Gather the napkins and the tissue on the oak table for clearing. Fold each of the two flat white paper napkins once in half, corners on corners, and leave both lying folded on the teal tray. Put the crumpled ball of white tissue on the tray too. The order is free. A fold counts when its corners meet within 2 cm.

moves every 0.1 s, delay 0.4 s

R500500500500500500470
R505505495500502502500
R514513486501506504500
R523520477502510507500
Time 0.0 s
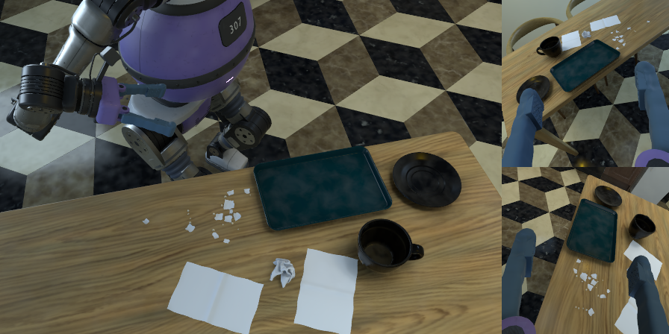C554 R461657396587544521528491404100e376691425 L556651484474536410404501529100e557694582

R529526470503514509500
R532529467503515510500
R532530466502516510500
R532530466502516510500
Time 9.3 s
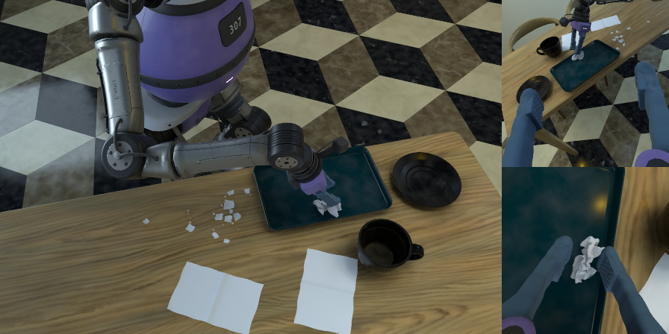C554 R545707381552585505510499401029e439681386 L556651484474536410404501529100e557694582

R491503452500510498500
R491504452500509498500
R491503452499509499500
R491503455499509499500
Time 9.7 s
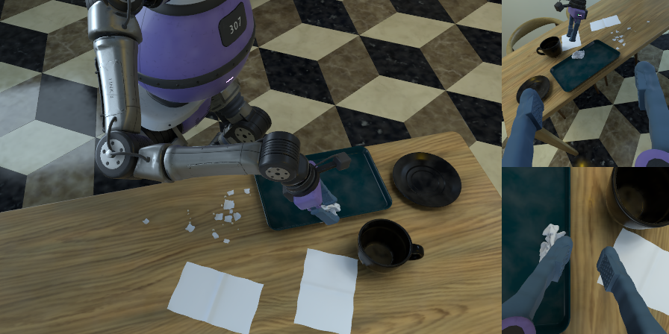C554 R542704361554584497495500400029e438678384 L556651484474536410404501528100e557694582

R493503464499507499500
R495502474499505499500
R498501487
R499500496500501500500
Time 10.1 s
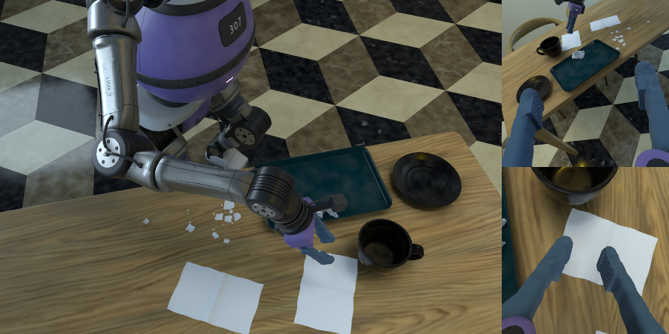C554 R537705340554583490481500402029e438675383 L556651484474536410404501528100e557694582

hold
hold
R506514499
R511527498
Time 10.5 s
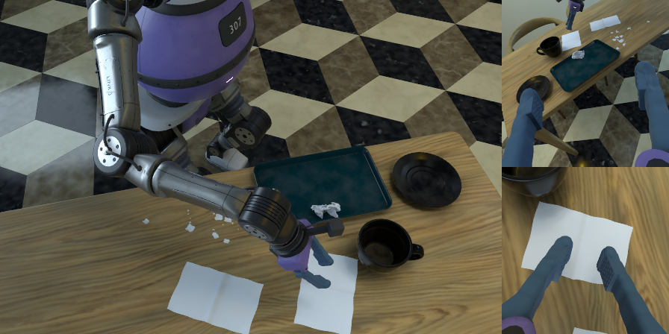C554 R536706333555583487477500403029e439674382 L556651484474536410404501529100e557694582

R512534497
R509533497
R505526499499501500500
R502517500
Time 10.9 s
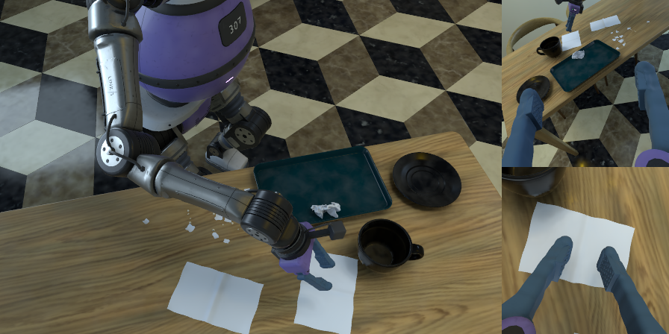C554 R538712333554583488477500403029e442676384 L556651484474536410404501528100e557694582

R500508500
hold
hold
R499503500501500500490
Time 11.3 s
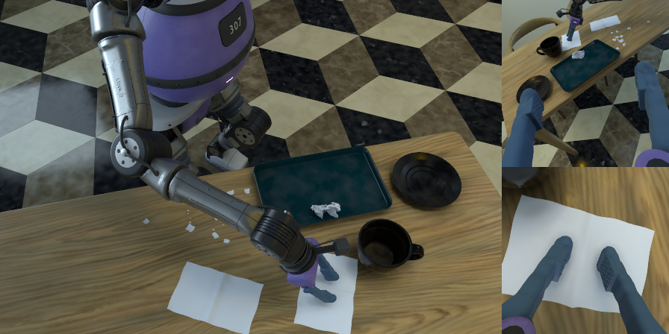C554 R541723332554583487476500403029e446678386 L556651484474536410404501528100e557694582

R499504500501500500490
R499504500500500501490
R500503501500500501490
R500503501500500501490
R499502500500500500495
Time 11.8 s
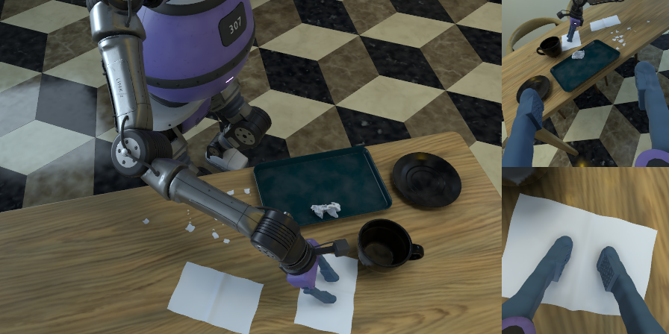C554 R541723332555582487476500403029e446678386 L556651484474536410404501528100e557694582

R499502500501500500495
hold
R500502500
hold
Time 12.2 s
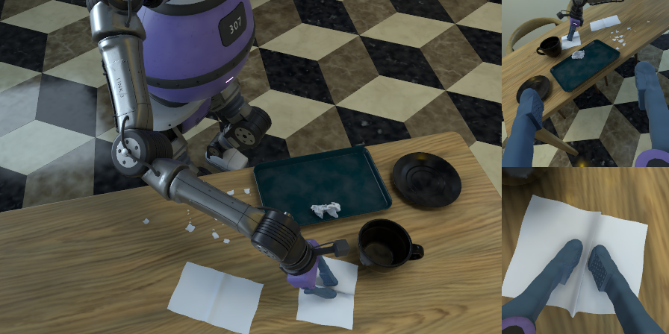C554 R541724332554583486476499403004e446679386 L556651484474536410404501529100e557694582

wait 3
R500488500500499500500
R500472500500497501500e500493496
R500456500500495501500
R500449501500495501500
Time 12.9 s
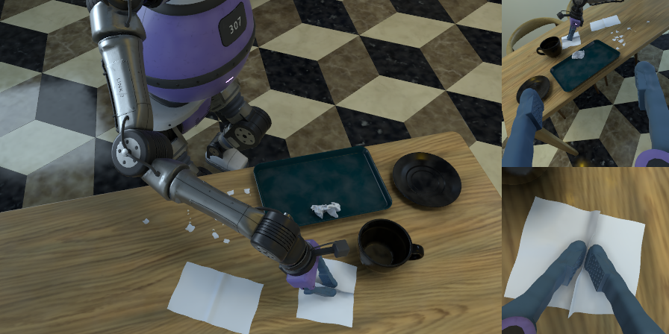C554 R541724332555583487476500403001e446679386 L556651484474536410404501529100e557694582

R499446503500494501500
R498448509500494501500
R495457523500493501500
R491469537501493501500
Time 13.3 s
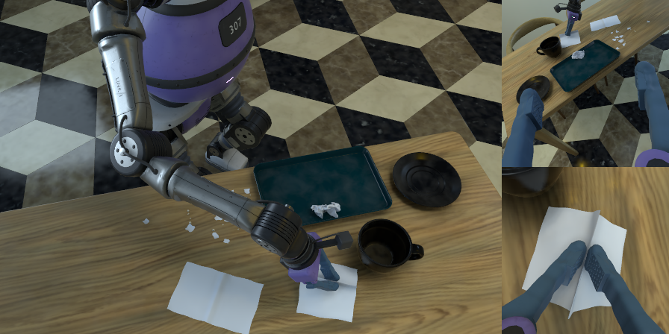C554 R541710332554583489481500402001e446673383 L556651484474536410404501529100e557694581

R489484547501493501500
R488495552500493501500
R488501553501494501500e480512504
R488502553501494501500
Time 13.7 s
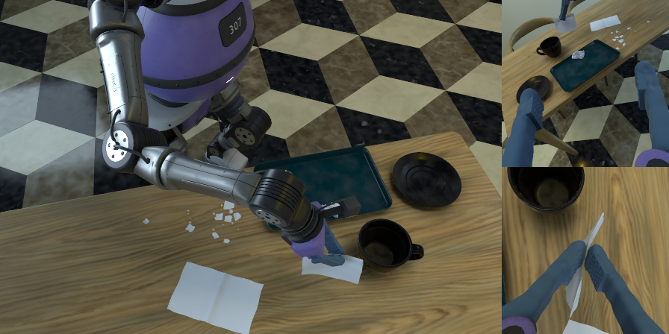C554 R540691337554584493490499401001e444668380 L556651484474536410404501529100e557694581

R488502554501494501500
R487502555501494501500
R488503554501494501500
R488505553501494502500
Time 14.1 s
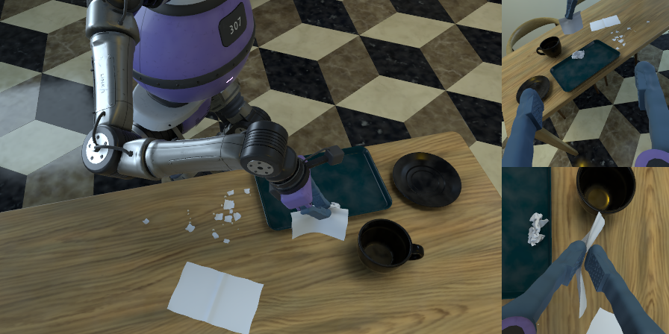C554 R534686362553585499500499400001e432672381 L556651484474536410404501529100e557694582

R488510553501494502500
R488514552501494501500
R489520550501494501500
R490524546501494501500
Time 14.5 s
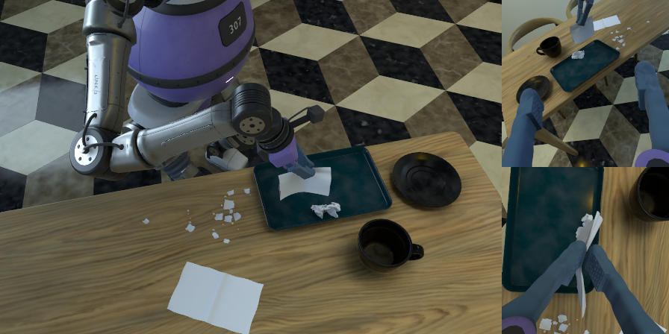C554 R528687386552585503509499400001e427674382 L556651484474536410404501529100e557694582

R492522536501495501500
R493517526501496501500
R496510514
hold
